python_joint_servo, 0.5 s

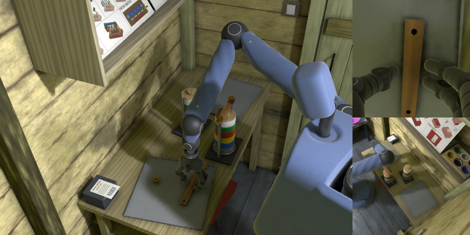R joints 111 5 -119 120 -56 5 0, 542 105 42, 0 1 -100, -93 -37 0, 38, tips 0 -31 177, 15 30 178, -15 30 178. Torso joints 638. Base. Camera -272 932 1432, 56 -52 -65, -71 -70 -5
arm.servo_j([1.939, 0.095, -2.073, 2.100, -0.984, 0.089, -0.004])
arm.gripper.move(0.038)
arm.move_thumb(0.000, -0.031, 0.177)
arm.move_index(0.015, 0.030, 0.178)
arm.move_middle(-0.015, 0.030, 0.178)
torso.move(0.638)
base.move(0.000, 0.000, 0.000)

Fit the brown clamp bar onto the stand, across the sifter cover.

arm.servo_j([1.917, 0.090, -2.087, 2.092, -0.980, 0.067, -0.011])
arm.gripper.move(0.028)
arm.move_thumb(0.000, -0.026, 0.177)
arm.move_index(0.015, 0.025, 0.178)
arm.move_middle(-0.015, 0.026, 0.178)
